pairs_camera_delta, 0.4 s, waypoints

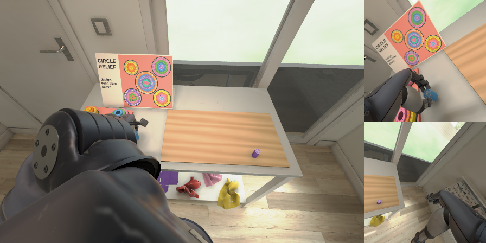R 405 49 294, 0 62 79, 75 -52 40, 96, tips 15 -12 123, 21 106 124, 4 106 125, -13 107 122, -28 104 102. L -219 48 727, 3 62 79, 9 78 -62, 18, tips 14 -28 125, 24 -61 126, 6 -61 125, -10 -43 56, -22 -42 51. Base. Head 49 52. Camera 712, 0 -62 -79

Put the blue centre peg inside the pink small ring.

R: position x=+0 y=+0 z=+0 | L: position x=-138 y=-3 z=-9 rotation rx=+0.6 ry=-8.7 rz=-11.9 grip=-14 thumb thumb_x=+3 thumb_y=-18 thumb_z=-5 index index_x=-2 index_y=+11 index_z=-4 middle middle_x=+0 middle_y=+7 middle_z=-3 ring ring_x=+0 ring_y=+0 ring_z=+0 little little_x=+0 little_y=+0 little_z=+0 | base forward=+0 left=+0 turn_left=+0.0
